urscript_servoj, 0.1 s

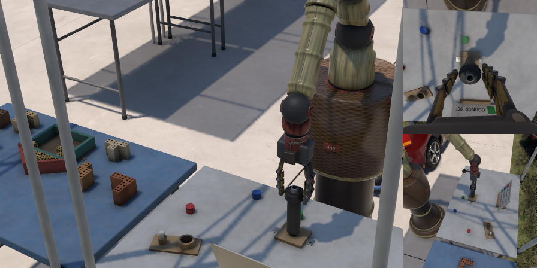R joints -4 28 25 85 0 42 2, 648 45 969, -1 0 -100, -3 100 0, 66. Torso joints 299. Camera 2031 597 2070, -73 -45 -52, -50 86 -5
servoj([-0.0695, 0.4818, 0.4451, 1.4814, 0.0047, 0.7345, 0.0340])
rq_move(128)
set_torso([0.299])

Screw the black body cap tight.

servoj([-0.0701, 0.4770, 0.4491, 1.4831, 0.0082, 0.7298, -0.4826])
